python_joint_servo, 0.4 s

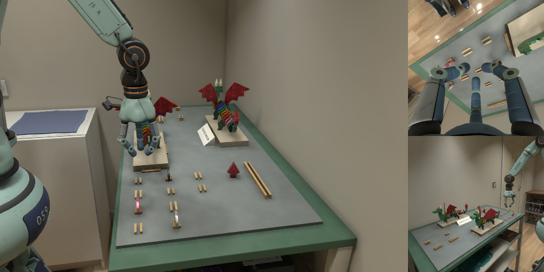R joints -10 10 130 -1 35 -24, 349 67 140, 1 1 -100, 82 57 1, 26, tips 0 -22 147, 18 10 147, -18 10 147. Torso joints 310. Base. Camera 425 -735 514, 11 91 -39, 99 -11 1
arm.servo_j([-0.183, 0.174, 2.261, -0.010, 0.611, -0.419])
arm.gripper.move(0.026)
arm.move_thumb(0.000, -0.022, 0.147)
arm.move_index(0.018, 0.010, 0.147)
arm.move_middle(-0.018, 0.010, 0.147)
torso.move(0.310)
base.move(0.000, 0.000, 0.000)

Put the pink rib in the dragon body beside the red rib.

arm.servo_j([-0.033, 0.232, 2.302, 0.002, 0.517, -0.285])
arm.gripper.move(0.027)
arm.move_thumb(0.000, -0.021, 0.147)
